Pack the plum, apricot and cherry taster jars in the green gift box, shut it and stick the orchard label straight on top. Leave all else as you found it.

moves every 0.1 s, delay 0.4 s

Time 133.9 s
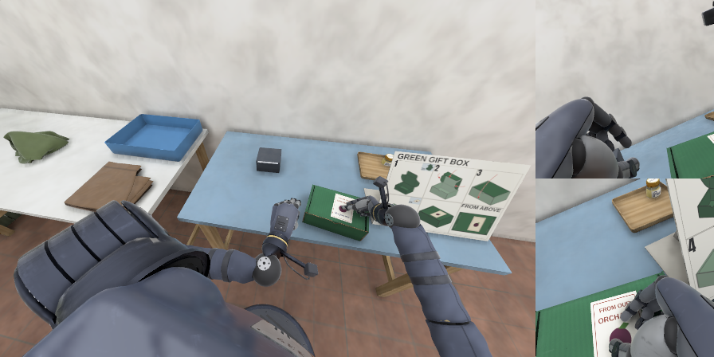C548 R575645343440571537573529562013t515529624i514569626m507544575r490541566l479539560e591618231 L525627329541561567491576436005t515468624i516439625m506457574r490460566l479461560e422624290 E535548

R495507486i499498500
hold
R498506497
hold
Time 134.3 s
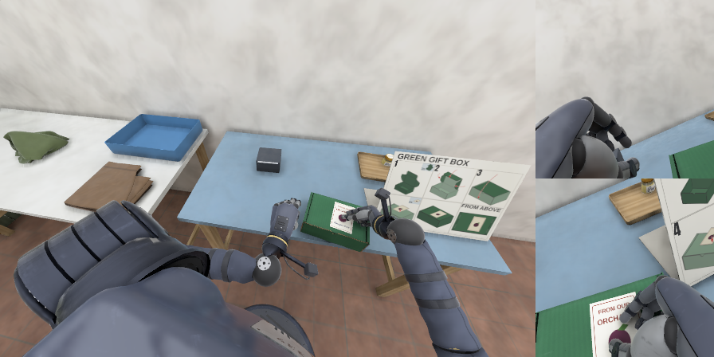C548 R573645333441571537573529562011t515529624i515567626m507544575r490541566l479539560e592621222 L525627329541561567491576436005t515468624i516439625m506457574r490460566l479461560e422624290 E535548

hold
hold
L499499499
Ri498500499
hold
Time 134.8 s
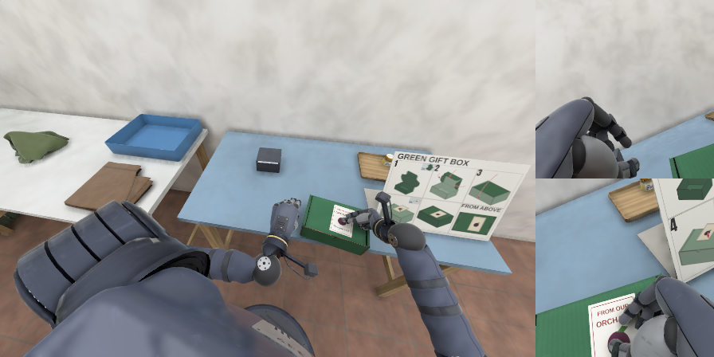C548 R572645331441572537573529562010t515529624i515564626m507544575r490541566l479539560e592622219 L525627329541561567491576436005t515468624i516439625m506457574r490460566l479461560e422624290 E535548

Ri499500499
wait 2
R498501497t500491500i498510500 Lt500509500i499491500
R500495497t500488500i498515499 Lt500516500i499484500
R507486496501499500500i498516499
R517477494504498499500i499513499 Li500492500
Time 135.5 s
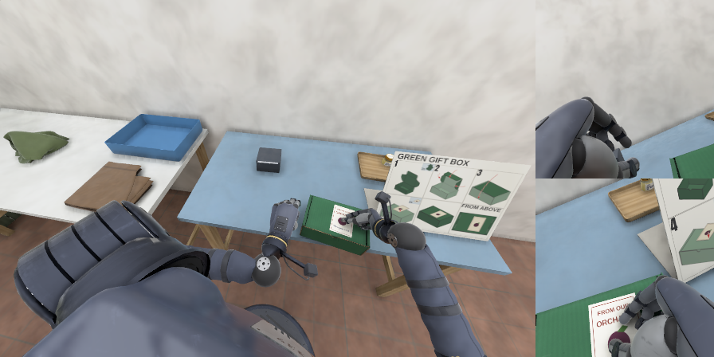C548 R572645331441572537573529562010t515529624i515565625m507544575r490541566l479539560e592622219 L525626329541561567491576436005t515468624i516439625m506457574r490460566l479461560e422624290 E535548

R528472491507496499500
R536472488509494498500i501500500
R540475487509494498500i502496501
R538478488509494498500i501494501
